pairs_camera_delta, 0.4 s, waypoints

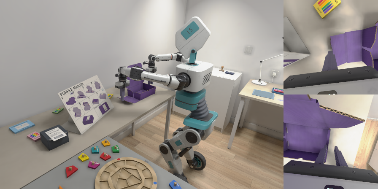R 88 -115 1885, -5 92 40, 63 -28 72, 32. L -168 41 1612, -5 92 39, 63 -27 73, 0. Base. Camera 734, 4 -91 -40

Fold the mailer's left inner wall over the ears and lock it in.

R: position x=-1 y=+10 z=+5 rotation rx=+0.2 ry=+0.3 rz=-0.5 grip=+1 | L: position x=+23 y=-37 z=+14 rotation rx=+0.6 ry=+0.7 rz=-0.4 | base forward=+0 left=+0 turn_left=+0.0
